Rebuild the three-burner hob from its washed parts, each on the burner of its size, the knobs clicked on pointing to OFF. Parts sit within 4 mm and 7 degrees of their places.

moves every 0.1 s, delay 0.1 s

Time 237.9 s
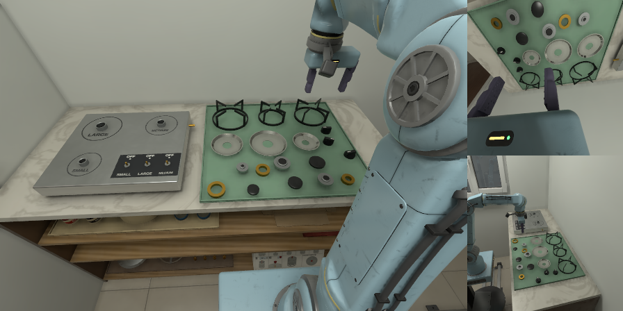C546 R548566369500600501400500494072e547520287

hold
R500498500
R500491500e500491500
R500483500e500482500
R500477500e500478500
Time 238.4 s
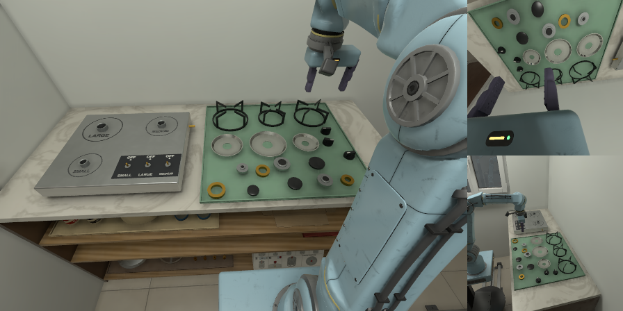C546 R548566369500600501400500495072e547521287

R500474500e500479500
R500476500e500480500
R500480500e500480500
R500481500e500480500
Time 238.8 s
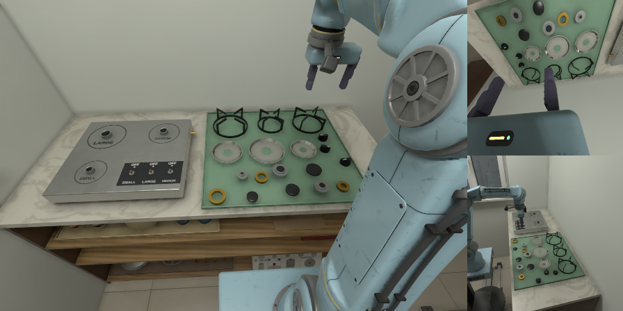C546 R548564369500600501400500495072e547520287

R500481500e500480500
R500482500e500480500
R500486500e500479500
R500493500e500488500
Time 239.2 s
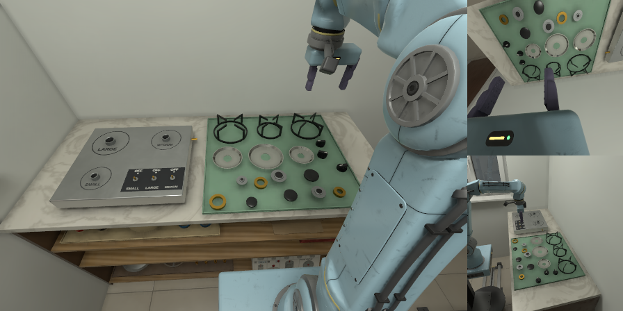C546 R548565369500600501400500495072e547521287

hold
hold
hold
hold
R496504504500500499460
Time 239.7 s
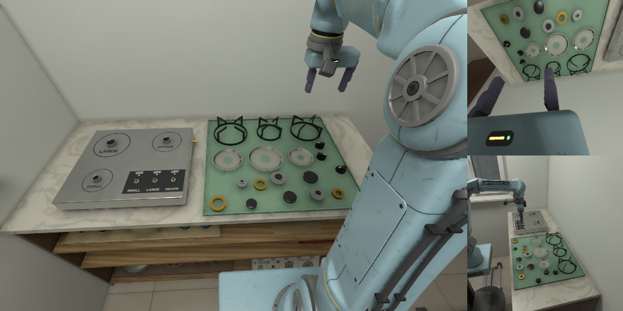C546 R548566369500600501400500495072e547520287

R492511509500500498460
R487525514500500497460
R484537517500500495460
R482544519500500494471
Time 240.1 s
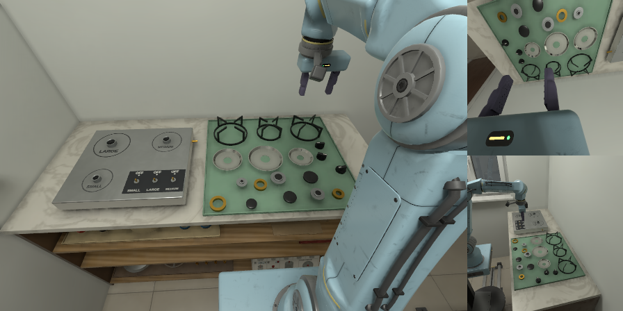C546 R545572372503600501400503495049e546521291

R483547519500500494500
R484547518501500494500
R483547518501500494500
R482547519500500495500
